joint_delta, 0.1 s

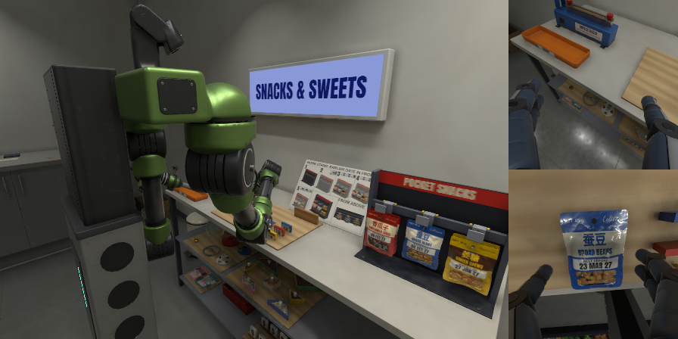R joints -34 37 79 34 -93 134, 551 170 71, -6 -1 -100, 0 -100 1, 111, tips 0 -65 146, 12 63 147, -12 64 147. L joints 75 -9 142 71 -108 64, 340 500 160, 71 41 -58, 50 -87 0, 126, tips 0 75 145, 12 -74 147, -12 -74 147. Torso joints 517. Base. Camera -209 -641 591, 65 71 -26, 74 -67 -1

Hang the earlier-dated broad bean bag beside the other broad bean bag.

R501494498501510493499i500500500m500500500 L500500500500500500500 B500500500
